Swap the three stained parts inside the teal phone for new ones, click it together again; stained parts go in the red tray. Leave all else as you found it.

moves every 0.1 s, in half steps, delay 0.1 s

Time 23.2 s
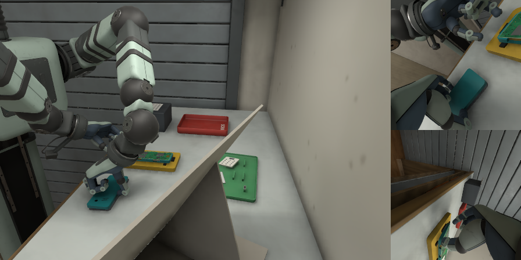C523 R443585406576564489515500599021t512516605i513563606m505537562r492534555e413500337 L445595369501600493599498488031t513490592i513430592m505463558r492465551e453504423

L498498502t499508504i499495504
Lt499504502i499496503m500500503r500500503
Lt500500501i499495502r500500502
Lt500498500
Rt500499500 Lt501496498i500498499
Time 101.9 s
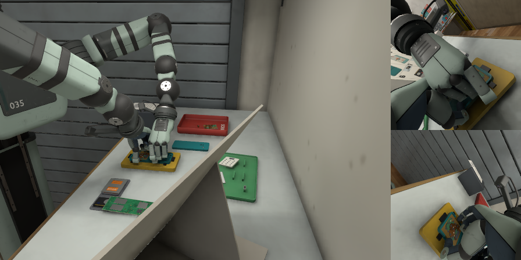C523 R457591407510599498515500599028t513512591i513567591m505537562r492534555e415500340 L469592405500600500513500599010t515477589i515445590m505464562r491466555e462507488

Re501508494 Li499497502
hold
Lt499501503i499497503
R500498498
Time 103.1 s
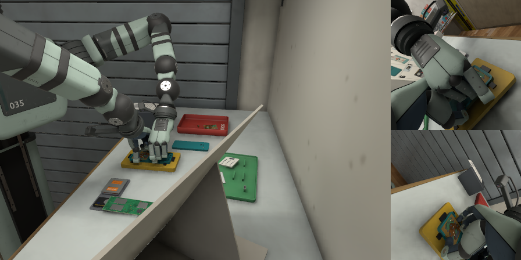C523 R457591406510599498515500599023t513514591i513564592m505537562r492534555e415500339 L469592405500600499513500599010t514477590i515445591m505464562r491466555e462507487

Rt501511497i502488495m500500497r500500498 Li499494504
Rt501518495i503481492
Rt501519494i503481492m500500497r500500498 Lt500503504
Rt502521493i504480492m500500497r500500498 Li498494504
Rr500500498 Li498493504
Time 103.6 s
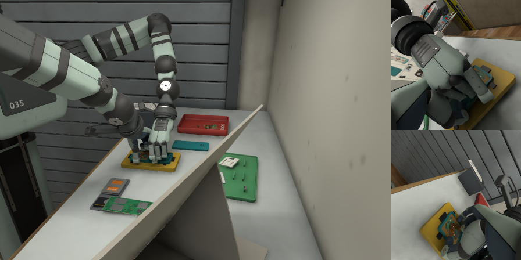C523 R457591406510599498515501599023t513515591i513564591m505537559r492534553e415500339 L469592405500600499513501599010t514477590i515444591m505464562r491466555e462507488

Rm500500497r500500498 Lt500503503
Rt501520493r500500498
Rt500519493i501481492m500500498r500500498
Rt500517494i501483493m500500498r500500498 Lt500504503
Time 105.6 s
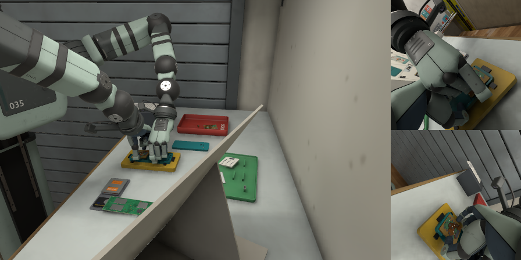C523 R457589406510599498515500599023t514515591i514564592m505538552r492536547e414499339 L469592404500600499513501599012t514478590i514443591m505464562r491466555e462507488

Lt501493498i501507498
Lm500500497
R498502498 Lt501499501i500500501m500500497r500500498
R496504498 Lt500502502i499498502r500500498
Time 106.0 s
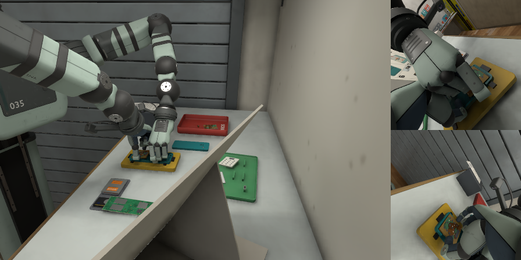C523 R458589406510599498515500599023t514515591i514564592m505538552r492536547e414499339 L469593404500600499513501599003t514472587i515449588m505464559r491466552e462508487

R496506500t500508498i501492498 Lt500504503i499497503m500500497r500500498
R498506500t499500500i500499500 Li499496503m500499499r500499498
Rt500499500i500501500 Lt500505503r500499500
Lm500500502r500500501
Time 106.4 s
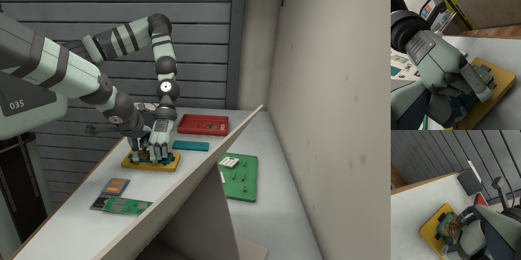C523 R457590406510599498515500599023t513515591i514564592m505538552r492536547e414500339 L469593404500600499513501599003t515471587i515449588m505463556r491465550e462508487

R498500500t501498500i500502500 Li499495503m500500503r500500502
Rt499496500i499503500m500499503r500499502 Lr500501502
R498492500m500500505r500499504 Lt500505503m500500502r500500502
R496478498m500500505r500499504 Lm500500502
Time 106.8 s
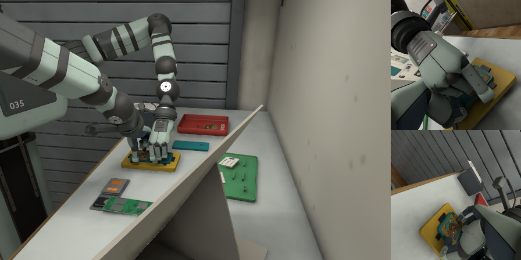C523 R457590407510599498515500599026t514513591i514566592m505538553r492536547e415500339 L469593404500600499513501599004t514472588i515448589m505463558r491466552e462508487

R492474499499500494500t500499499m500500505r500499505 L496508504r500500502
R488482499498500484500t500500499m500500504r500499504 L496502504t500507503i499495503m500500502
R482492500497500474500m500499504r500499504 L496492504t500508503i499493502m500500502r500501502
R476496499495498468500 L496484504t500508503m500500502
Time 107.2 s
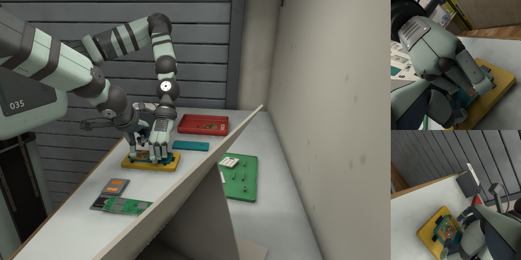C523 R456586407517598497515500599029t513511591i513567592m505537560r492534554e412496339 L469592405500600500513500599009t514475589i515446590m505463561r491466554e462507488

R472496499494498464500 L490480501t499504501
R470496499494500462500m500500501 L476478503t499505499i499496500r500500501
R470496499496500462500 L460482504t499507500i499493500
R472496499496500462500 L448492506t499507500
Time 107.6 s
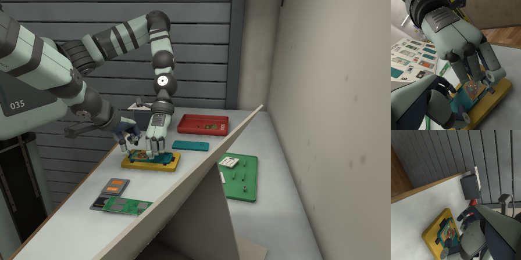C523 R451585406542591494514500599028t513511590i513567592m505536562r492534555e409492338 L466588406500600500513500599019t514483591i514439591m505463562r491467555e461505489

R472498499494500462500 L450498505
R472498499494500462500e510516499 L462500504
R474498501494500466500e515526494 L476500503i500499500
R478498498497500470500e515530492
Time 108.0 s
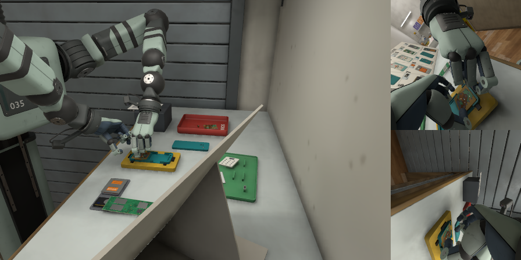C523 R446584406565576491514500599028t513511590i513567592m505537562r492534555e410492338 L458588407500600500513500599027t513488591i513434591m505463562r491466556e459504491

R482500498497500476500e515530492
R486500500496500484500e511528491
R492498501497500490500e507518493
R496498500500500496500
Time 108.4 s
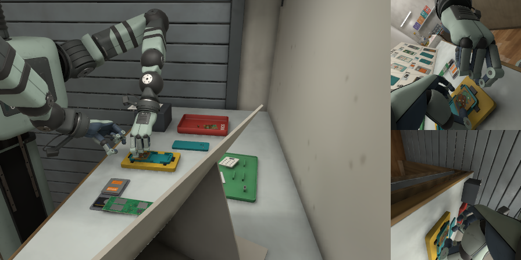C523 R444584406574566489514501599028t513511590i513567592m505537562r492534555e413498337 L457588407500600500513500599028t513488591i513433591m505463562r491466556e459504491

hold
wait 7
R496500500
R494500503
hold
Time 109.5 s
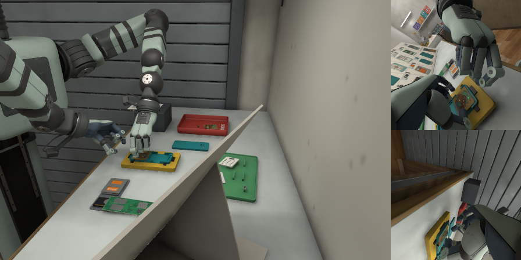C523 R444584406576565489514501599028t513511590i513567592m505537562r492534555e413499336 L457588407500600500513500599028t513488591i513433591m505463562r491466556e459504491

R498498500
hold
R498498498
L498506498
L498512500
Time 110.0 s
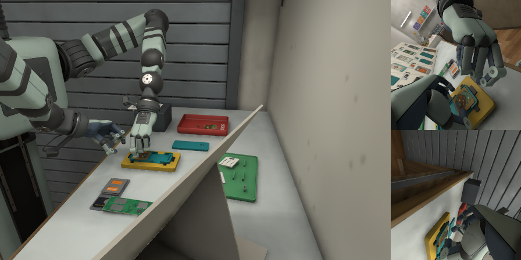C523 R444584406576565489514501599028t513511590i513567592m505537562r492534555e413499337 L457588407500600500513500599028t513488591i513433591m505463562r491466556e459504491

L498514500
L498512500
L498508500
hold
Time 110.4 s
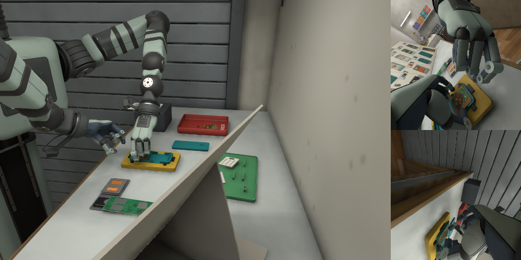C523 R444584406576565489514501599028t513511590i513567592m505537562r492534555e413499337 L457591407500600500513500599028t513488591i513433591m505463562r491466556e460505491

hold
Lt500498499i500502500
Lt501494499i501505500
hold
Lt501496500i501505500
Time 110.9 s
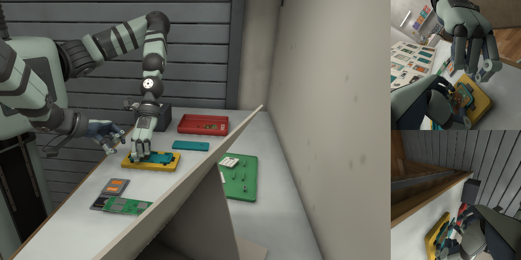C523 R444584406576565489514501599028t513511590i513567592m505537562r492534555e413499337 L457591407500600500513500599024t513486590i514436591m505463562r491466556e460506491

Lt500499500i500502499
Lt500498500i500504499m500500498r500500498
Lm500500497
Lt500496499i500504499r500500497
Lt500495499i501505499m500500497
Lt500494499i501506499m500500497r500500498
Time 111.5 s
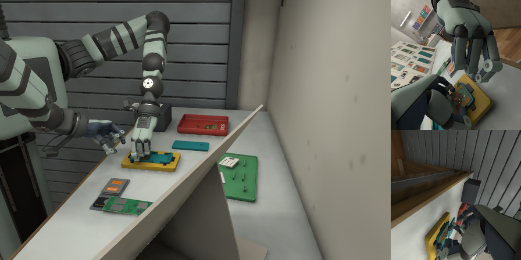C523 R443584406576565489514501599028t513511590i513567592m505537562r492534555e413499337 L457591407500600500513500599024t513486591i513437591m505463560r491466554e460506491

Lt500493499r500500498
Li501507498m500500497r500500498
L498494498t500492498i501508498r500500498
L498488498
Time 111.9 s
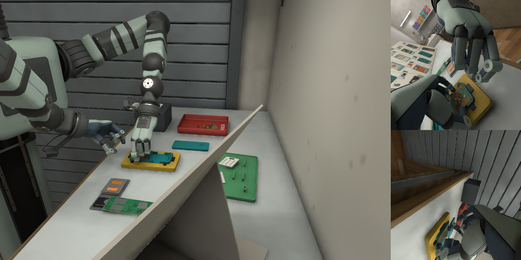C523 R443584406576565489514501599028t513511590i513567592m505537562r492534555e413499337 L457591407500600500513500599023t513486591i514436591m505463556r491466551e460506491

L498484498m500500498r500499498
L498486500
L496490500
Lm500499499r500499498
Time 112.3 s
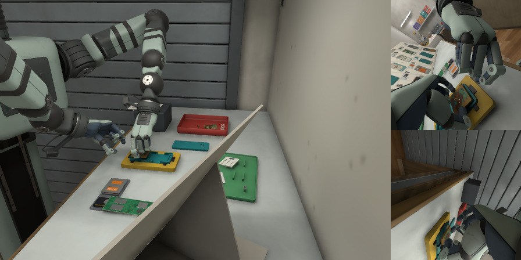C523 R444584406576565489514501599028t513511590i513567592m505537562r492534555e413499337 L457588407500600500513500599023t513486591i514436592m506463554r491465549e459504491

L498498498
hold
hold
hold
L502488504
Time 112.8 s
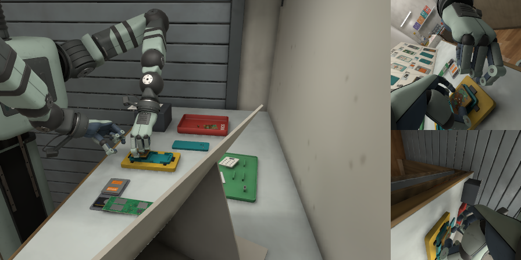C523 R444584406576565489514501599028t513511590i513567592m505537562r492534555e413499337 L457588407500600500513500599024t513486591i514436592m505462553r491465547e459504491

L509480513r500499500
L528482531500496500500t500493499i501507498
L544490552500492500500e478518555
L559494564500490500500e474526561
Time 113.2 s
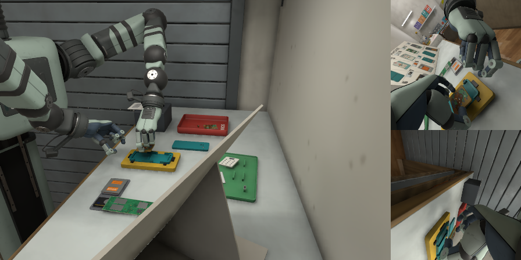C523 R443584406576565489514500599028t513511590i513567592m505537562r492534555e413499337 L461585411500600500511500599024t513486591i514436592m505462553r491464547e457503495

L566498571500490500500
L567498575500490500500
L565498575502490498500
L559498580502490498500t501494498
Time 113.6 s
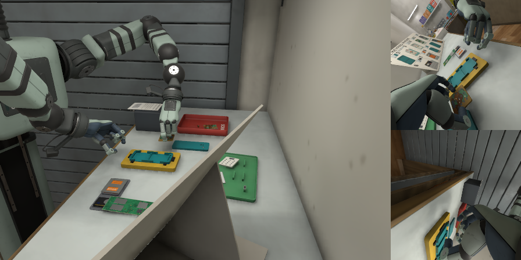C523 R444584407576565489514501599028t513511590i513567592m505537562r492534555e413499337 L475585427500600499504501600024t513485591i514436592m505462553r491464547e451509508

L552498585502490500500
L540498590500488500500
L531498595500488500500
L521500598502488500500
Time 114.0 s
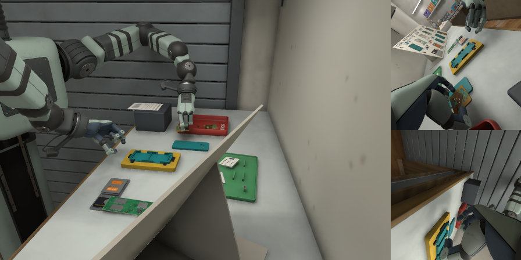C523 R444584406576565489514500599028t513511590i513567592m505537562r492534555e413499337 L485585443500600500497500600024t514486591i514437592m505462553r491464547e444514517

L516500595502488500500
L511502583502488500500
L508502570502490500500
L505506546
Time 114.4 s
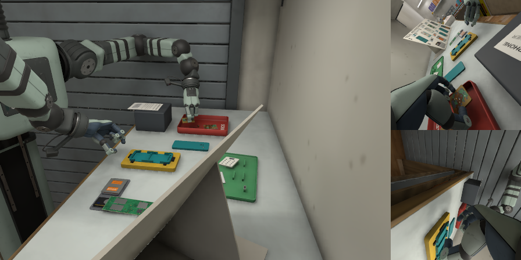C523 R443584407576565489514501599028t513511590i513567592m505537562r492534555e413499337 L489586464500600499488501599024t514486591i514437592m505462553r491464547e436526525

L503506526
L499504512
hold
hold
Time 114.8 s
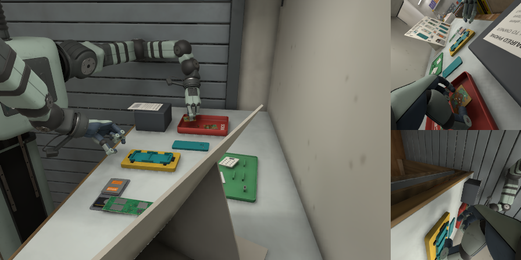C523 R444584406575565489514500599028t513511590i513567592m505537562r492534555e413499336 L490587469500600500486500599024t514486591i514437592m505462553r491464547e434530527

L496498498
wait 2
L498508500
L498520500
L498528500
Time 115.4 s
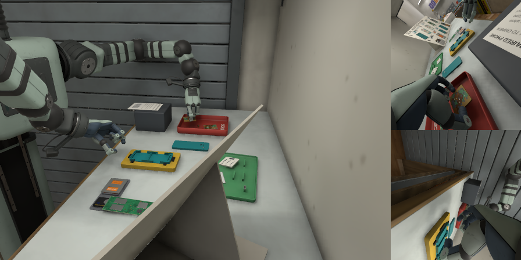C523 R444584407576565489514501599028t513511590i513567592m505537562r492534555e413499337 L490587469500600500486500599024t514486591i514437592m505462553r491464547e434530527

L496528500
L496522500
L498514498t499495499i500505499
L498502498t500498500i500502500
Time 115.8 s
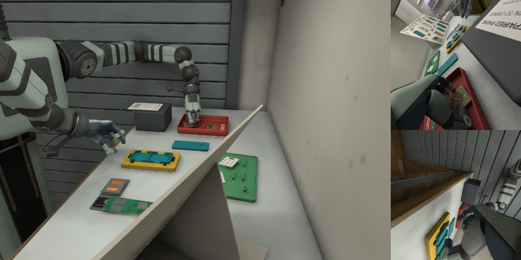C523 R444584407576565489514501599028t513511590i513567592m505537562r492534555e413499337 L490593470500600500486500599024t514486591i514437592m505462553r491464547e434531527

L498494500t500501500i500499500
L498494500
L498494500t500502500i500498500
L496494498t498504500i499496500m500501503r500501503
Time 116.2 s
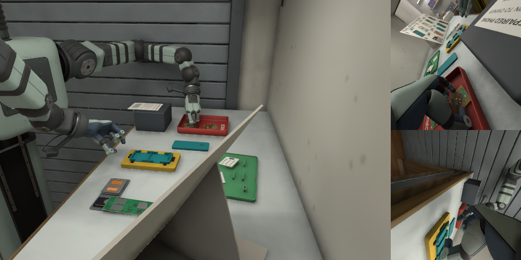C523 R444584407576565489514501599028t513511590i513567592m505537562r492534555e413499337 L490594470500600500486500599025t514486591i514436592m505462553r491464547e434531527

L496494498t499503500m500501506r500502505
Lm500502506r500502506
Lm500500505r500501505
Lm500500504
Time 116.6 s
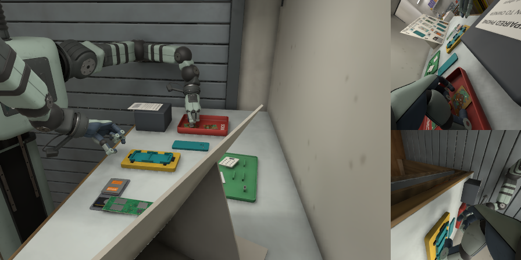C523 R443584407576565489514501599028t513511590i513567592m505537562r492534555e413499337 L490593469500600500486500599029t513489591i513432592m505464558r491466551e434531527

Lr500500502
hold
hold
L496480500r500500501
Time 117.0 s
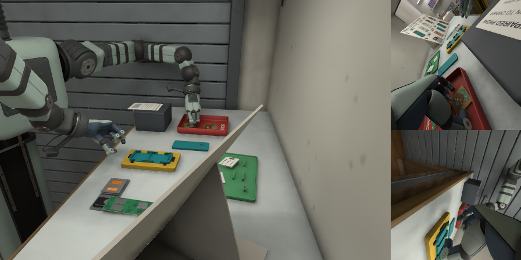C523 R444584407576565489514501599028t513511590i513567592m505537562r492534555e413499337 L490593469500600500486500599029t513489591i513432592m505464562r491466555e434531527

L498466496500498500500
L507462475498492498500
L517470452498486496500t500499500e517470488
L528480428497476494500e526460479
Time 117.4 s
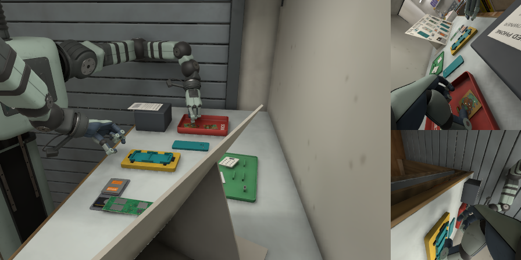C523 R443584407576565489514501599028t513511590i513567592m505537562r492534555e413499337 L491588468500600499484501599029t513489591i513432592m505464562r491466556e434529526

L535492412497468494500e537454470
L540494401495464492500
L541496397493464493500
L543496395493464493500
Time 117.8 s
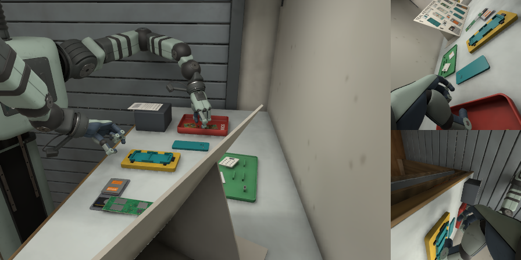C523 R444584406576565489514501599028t513511590i513567592m505537562r492534555e413499337 L500586448505600498461503592028t513489591i513432592m505464562r491466556e442520520

L543498395495464492500
L541498395495464490500
L541498397493464491500
L543498399493462491500
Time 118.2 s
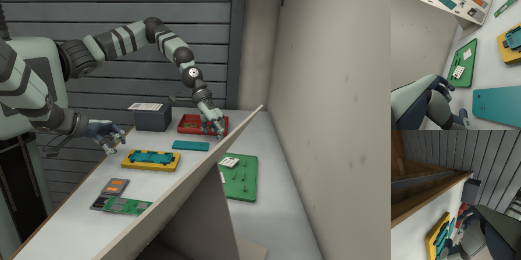C523 R444584406575565489514501599028t513511590i513567592m505537562r492534555e413499337 L509586426511599497439509579028t513489591i513432592m505464562r491466556e455510504

L541498401495464492500
L533502416495470492500
L523506437497476494500e526510423
L514512462498486496500
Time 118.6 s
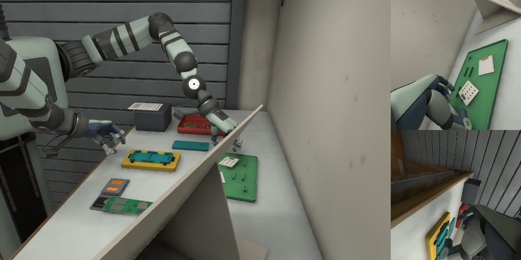C523 R444584406575565489514500599028t513511590i513567592m505537562r492534555e413499337 L518587407516599497423515562028t513489591i513432592m505464562r491466556e464507482

L506516481
L501510494
hold
hold
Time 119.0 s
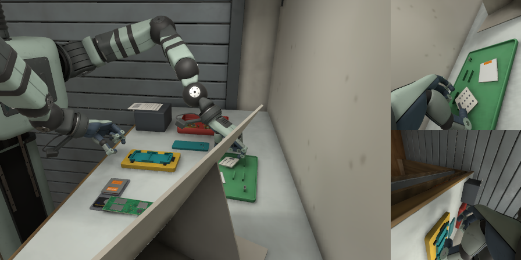C523 R444584406576565489514501599028t513511590i513567592m505537562r492534555e413499337 L520589403517598497421516559028t513489591i513432592m505464562r491466556e466509475

hold
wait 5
L498508498
L496518498
L496522498
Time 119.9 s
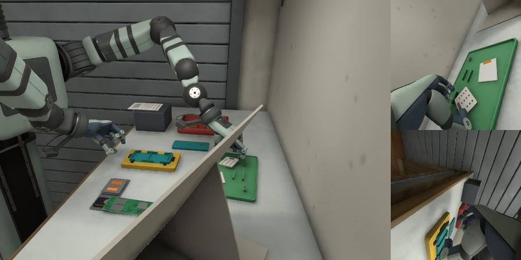C523 R443584406576565489514501599028t513511590i513567592m505537562r492534555e413499337 L520590403517598497421516559028t513489591i513432592m505464562r491466556e466510475

L498516500
L498508500
hold
hold
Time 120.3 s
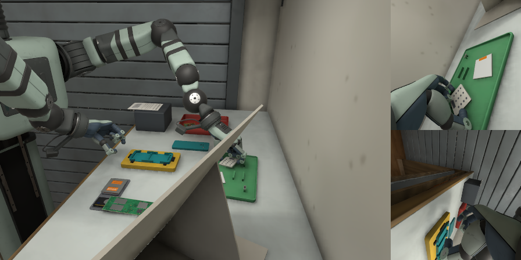C523 R444584406576565489514501599028t513511590i513567592m505537562r492534555e413499337 L520593403517598497421516559028t513489591i513432592m505464562r491466556e467512474

Lt500498500i500502500
Lt501495500i501505500
Lt501495500
Li501505500
Lt500500499i500502499
Lt500498499i500504498m500500498r500500498
Lt500497499m500500497
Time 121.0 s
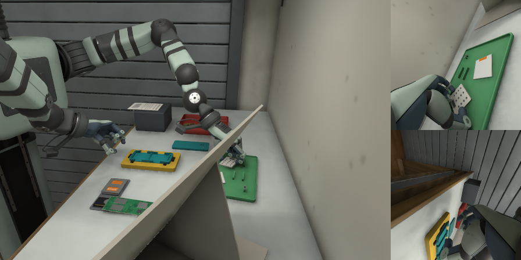C523 R444584406576565489514501599028t513511590i513567592m505537562r492534555e413499337 L520593403517598497421516559024t513486590i514437591m505463561r491466555e467512474

Lt500496499r500500497
Lt500495499i500504499m500500497
Lm500500497r500500498
Li501505499r500500498
hold
L498490500m500500497r500500498
L496482500
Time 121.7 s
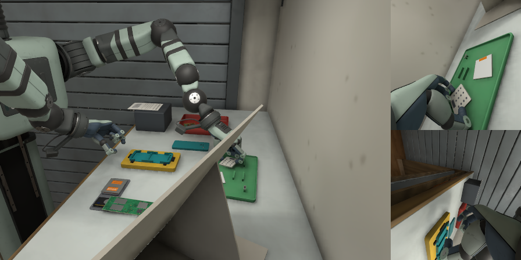C523 R443584406576565489514501599028t513511590i513567592m505537562r492534555e413499337 L520593403517598497421516559023t513486590i514436591m506463557r491466551e467512474

L492474499r500499498
L486472500500502500500
L474476501502508500500m500499499r500499498
L462482502502516502500
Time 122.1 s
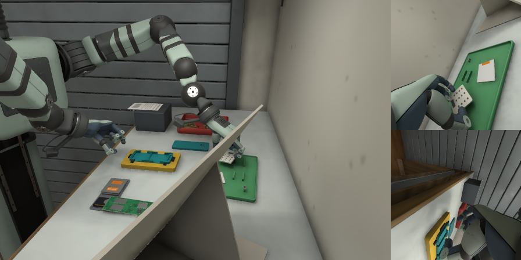C523 R444584406576565489514500599028t513511590i513567592m505537562r492534555e413499337 L518588403517598496421516560023t513485590i514436591m506463554r491465549e466509476

L450488503504526504500
L440492503504532504500r500499499
L432496503504536504500
L428498504505536506500
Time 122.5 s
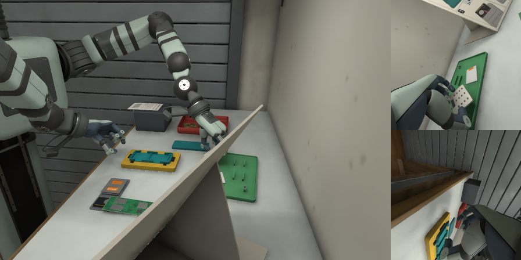C523 R444584406576565489514501599028t513511590i513567592m505537562r492534555e413499337 L509586404515599496432513572024t513485590i514436591m505462553r491464548e464506481

L426498504505536506500e490502533
L426498502503536506500
L426500504505536506500
L426498504505536506500
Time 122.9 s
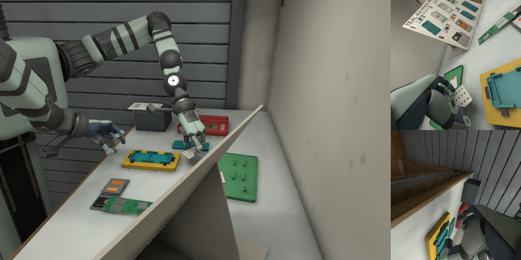C523 R444584406576565489514501599028t513511590i513567592m505537562r492534555e413499337 L492586405509599496456508589024t513485590i514436591m505462553r491464547e461506488

L426498504504536504500
L426498504504534504500
L426498504505534506500
L428498502505536506500
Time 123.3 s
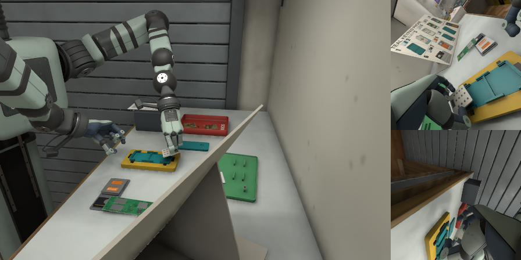C523 R444584406576565489514501599028t513511590i513567592m505537562r492534555e413499337 L476586406506600497480504598024t513485590i514436591m505462553r491464547e459505492

L432500501505536506500
L438500503505534506500
L448502502504528504500e504502496
L460504500502522502500
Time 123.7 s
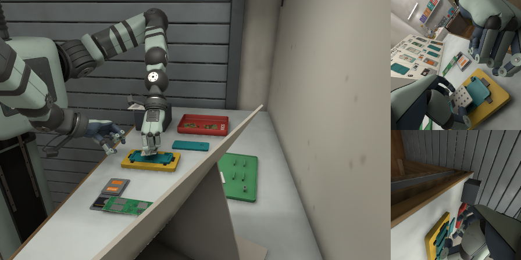C523 R444584406576565489514501599028t513511590i513567592m505537562r492534555e413499337 L463586406501600499505501600024t513485590i514436591m505462553r491464547e459503492

L470508501502512502500
L478508500500504502500
L486506500
hold
